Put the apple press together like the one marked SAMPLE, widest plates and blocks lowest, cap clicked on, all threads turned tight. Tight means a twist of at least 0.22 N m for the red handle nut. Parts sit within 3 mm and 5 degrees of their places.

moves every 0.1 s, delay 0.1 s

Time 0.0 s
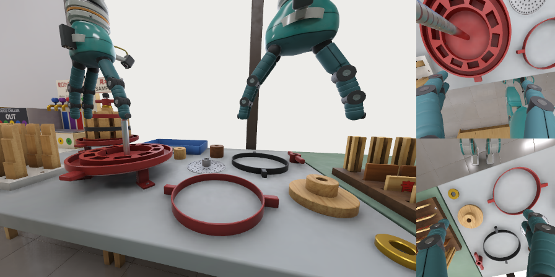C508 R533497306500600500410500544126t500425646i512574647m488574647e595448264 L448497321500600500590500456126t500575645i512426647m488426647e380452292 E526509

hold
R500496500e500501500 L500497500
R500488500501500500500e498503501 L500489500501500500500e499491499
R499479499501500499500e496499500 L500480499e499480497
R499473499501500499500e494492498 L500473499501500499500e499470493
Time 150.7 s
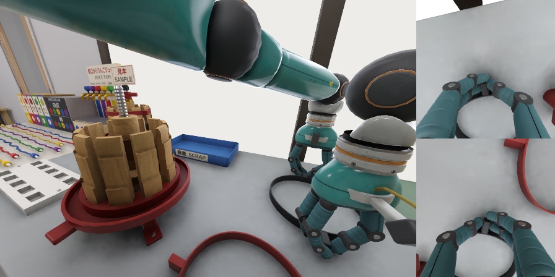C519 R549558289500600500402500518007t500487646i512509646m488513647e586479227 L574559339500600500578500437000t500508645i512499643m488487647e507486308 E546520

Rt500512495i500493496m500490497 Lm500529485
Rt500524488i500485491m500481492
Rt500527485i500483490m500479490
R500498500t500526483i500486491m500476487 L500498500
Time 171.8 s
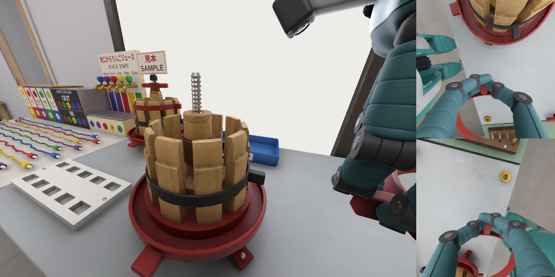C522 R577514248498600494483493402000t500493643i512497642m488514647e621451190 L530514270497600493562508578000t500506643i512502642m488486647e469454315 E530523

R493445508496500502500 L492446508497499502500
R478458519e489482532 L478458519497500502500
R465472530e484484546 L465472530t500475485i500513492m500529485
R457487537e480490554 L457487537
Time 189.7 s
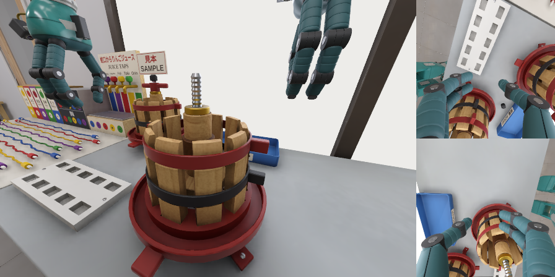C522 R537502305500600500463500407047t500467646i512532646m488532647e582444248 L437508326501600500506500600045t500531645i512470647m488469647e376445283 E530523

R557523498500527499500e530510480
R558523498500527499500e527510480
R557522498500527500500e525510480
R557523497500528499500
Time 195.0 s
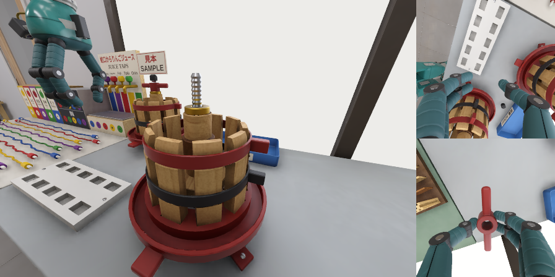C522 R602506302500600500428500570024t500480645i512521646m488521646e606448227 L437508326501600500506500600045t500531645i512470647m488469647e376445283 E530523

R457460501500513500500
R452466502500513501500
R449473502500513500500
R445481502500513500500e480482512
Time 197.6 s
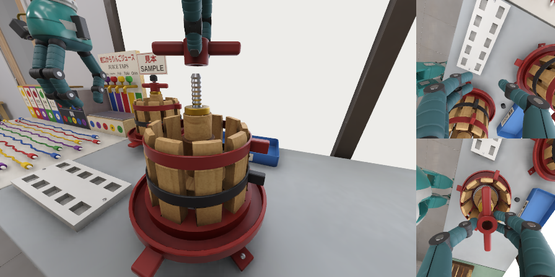C522 R496490305500600500501500600024t500480645i512521646m488521646e550429252 L437508326501600500506500600045t500531645i512470647m488469647e376445283 E530523

R501509498t500521491
R501510500
R500512500
R500512499
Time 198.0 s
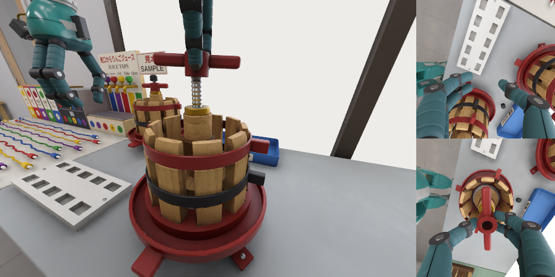C522 R496494304499600500501500600024t500480645i512521646m488521646e551431253 L437508326501600500506500600045t500531645i512470647m488469647e376445283 E530523

R500510499
R501507500500502499500
R501504500500509499500
R501501499500518500500
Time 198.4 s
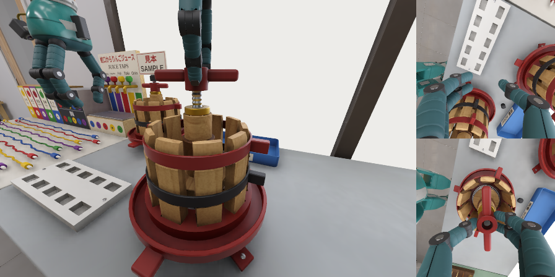C522 R496498305500600500506500600024t500480645i512521646m488521646e551432254 L437508326501600500506500600045t500531645i512470647m488469647e376445283 E530523

R500501499500529500500e496492497
R500501499500538500500
R500501499500543500500
R500501499500544499500e492490495
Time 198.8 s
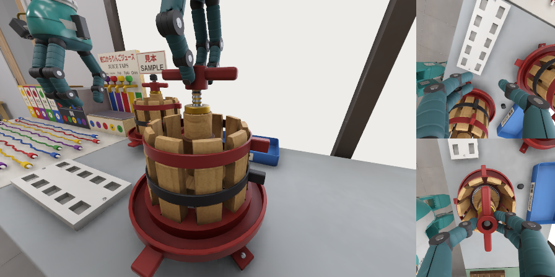C522 R496497305500600501555499584024t500480645i512521646m488521646e549428252 L437508326501600500506500600045t500531645i512470647m488469647e376445283 E530523

R500501499500540499500
R500501499500532500500
R501500498500519500500
R501500498
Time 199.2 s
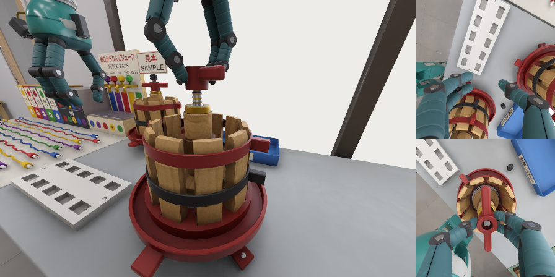C522 R496497305500600501586499551024t500480645i512521646m488521646e547425251 L437508326501600500506500600045t500531645i512470647m488469647e376444283 E530523

hold
hold
R500499499500500500500
hold
hold
hold
R500499500
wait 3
R500500499t500515495i500486495m500487496
Rt500505499i500496499m500496499
Rt500499500i500501500m500501500
Rt500498500i500502500m500502500
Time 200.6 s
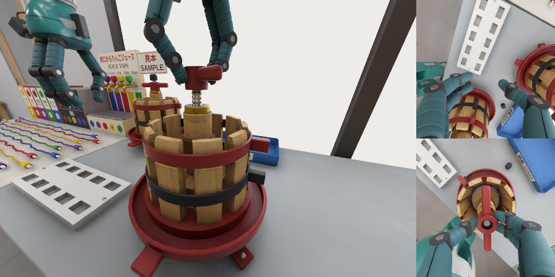C522 R496497305500600501587499550027t500478645i512523646m488522646e547425251 L437508326501600500506500600045t500531645i512470647m488469647e376445283 E530523

Rt500497500i500503500m500503500
R500500500t500496500i500504500m500504500
Rt500492500i500508500m500507500
Ri500505500
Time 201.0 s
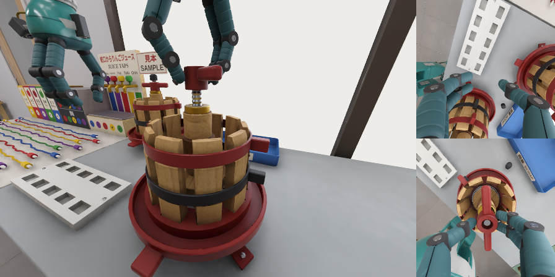C522 R496497305501600501587499550037t500473645i512528647m488527647e547425251 L437508326501600500506500600045t500531645i512470647m488469647e376445283 E530523

Rt500495500
hold
R500500502t500495500i500504500m500505500
R498498507
R497496513499500500500t500495500i500505500m500505500
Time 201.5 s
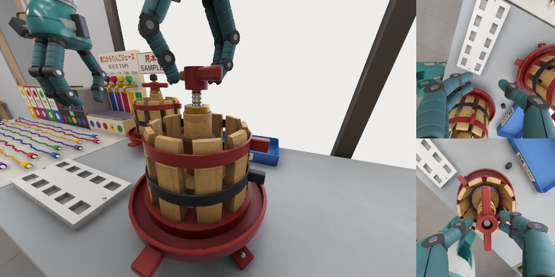C522 R496497305501600501587499550046t500468645i512531647m488531647e546425251 L437508326501600500506500600045t500531645i512470647m488469647e376445283 E530523

R498497519t500496500i500504500m500504500
R500499522t500495500i500505500m500505500
R505500523t500496500i500505500
R511500523t500496500i500505500m500504500
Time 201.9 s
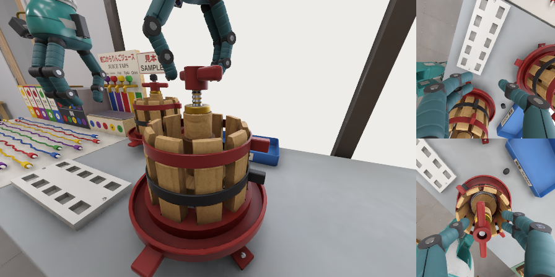C522 R495496312500600500587500550057t500462645i512536647m488537647e541430254 L437508326501600500506500600045t500531645i512470647m488469647e376445283 E530523

R518500519t500496500i500505500m500505500
R523501514t500496500i500504500m500505500
R527501509t500495500i500504500m500505500
R529501502t500495500i500505500m500505500e520494497
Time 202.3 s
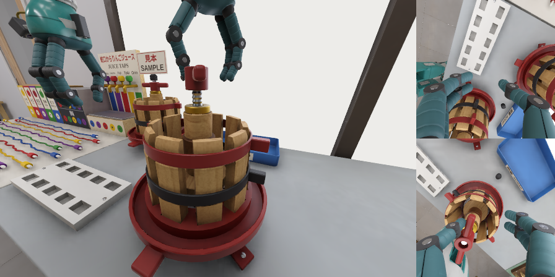C522 R502496321500600500587500550069t500456645i512542647m488542647e541436257 L437508326501600500506500600045t500531645i512470647m488469647e376445283 E530523

R527500495t500495500i500505500m500505500e524488494
R524500490t500495500i500505500m500505500
R521501485t500495500i500505500m500504500
R517499481t500495500i500505500m500504500
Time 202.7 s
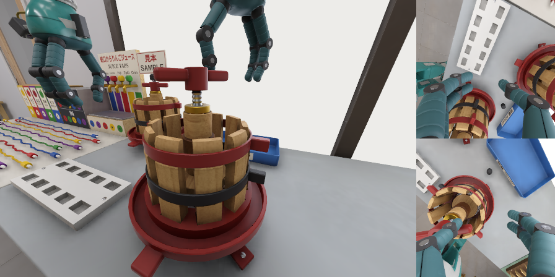C522 R515496319500600500587499549083t500448645i512548647m488548647e554431253 L437507326501600500506500600045t500531645i512470647m488469647e376444283 E530523

R511500477500500500500t500495500i500504500m500504500
R505500476t500495500i500504500m500504500
R498500477t500494500i500504500m500505500
R493500479i500504500m500504500e503487491
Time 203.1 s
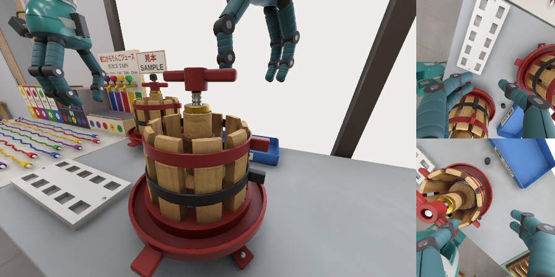C522 R519496310501600501587499549092t500443645i512552647m488552647e561426249 L437507326501600500506500600045t500531645i512470647m488469647e376444283 E530523

R488501481t500494499i500505500m500505500e499489493
R483501485t500495499m500504500
R480501491t500492499i500505500m500505500
R478499497t500493499m500504500
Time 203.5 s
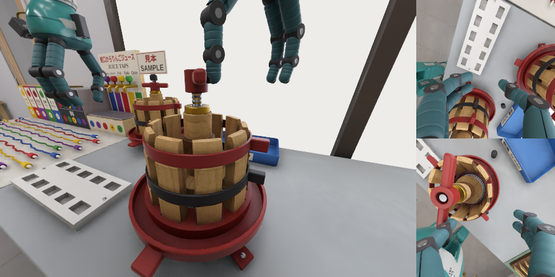C522 R513497302501600501587499549103t500438645i512558647m488558647e561422247 L437508326501600500506500600045t500531645i512470647m488469647e376445283 E530523

R477500503t500491499i500505500m500505500
R478501508t500492499i500504500m500504500
R480501514t500493499i500504500m500504500
R484501519t500497499
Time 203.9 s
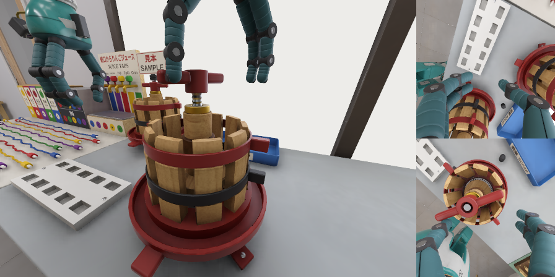C522 R505497303501600500587499549116t500429644i512563647m488563647e555424249 L437508326501600500506500600045t500531645i512470647m488469647e376444283 E530523

R488501525
R494501531t500501500e475518511
R506501535t500502501e479521511
R518501533t500504502e488521510
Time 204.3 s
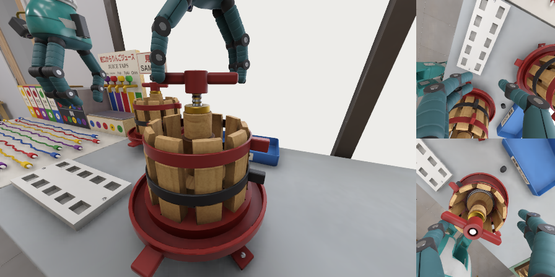C522 R500497315501600500587500550121t500427644i512565647m488565647e542433256 L437507326501600500506500600045t500531645i512470647m488469647e376444283 E530523

R533501524t500505502
R542501511t500506502
R542500491t500506502
R534500474t500506501
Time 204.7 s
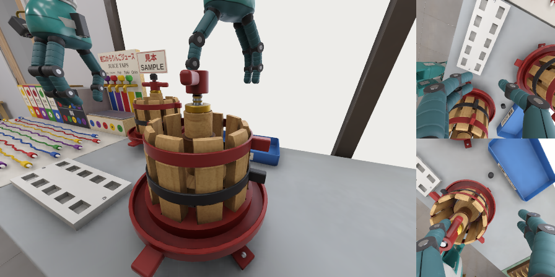C522 R512497323500600500587500549118t500430645i512565647m488565647e546436257 L437507326501600500506500600045t500531645i512470647m488469647e376444283 E530523

R518500462e539473478
R500501458t500503500e524474479
R481501462e506479486
R467503473
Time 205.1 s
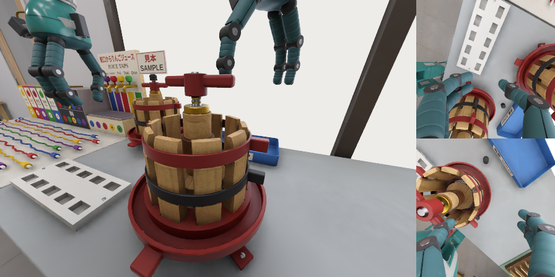C522 R520498309501600501587499549111t500437646i512565647m488565647e562426248 L437507326501600500506500600045t500531645i512470647m488469647e376445283 E530523

R458502492t500498499
R458499510t500497499
R468501526t500496499
R482502538
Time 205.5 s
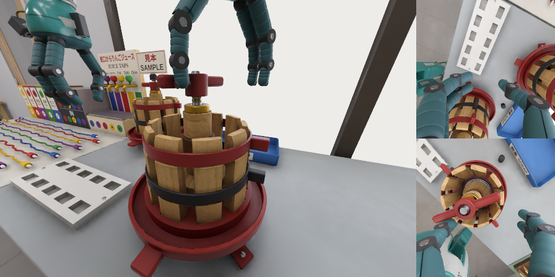C522 R504498305501600500587499549112t500437646i512565647m488565647e553425250 L437507326501600500506500600045t500531645i512470647m488469647e376444283 E530523

R501502542t500497500e473527514
R519501538e485523510
R535500525e506512505
R543501508t500501500e526500499
